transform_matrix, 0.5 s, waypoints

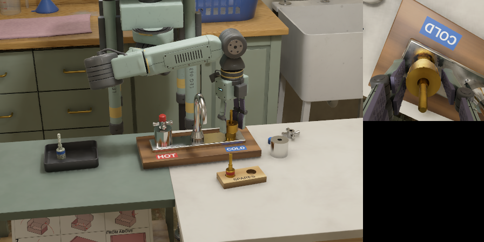R 568 194 77, 1 0 -100, 52 -86 0, 48. Camera 2087 -123 838, -89 10 -44, 12 99 -2
matrix: 0.855 0.518 0.006 0.568 0.518 -0.855 0.001 0.194 0.005 0.003 -1.000 0.077; gripper: 0.048

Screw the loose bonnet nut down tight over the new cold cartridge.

matrix: 0.856 0.517 0.003 0.567 0.517 -0.856 0.002 0.194 0.004 0.000 -1.000 0.077; gripper: 0.034
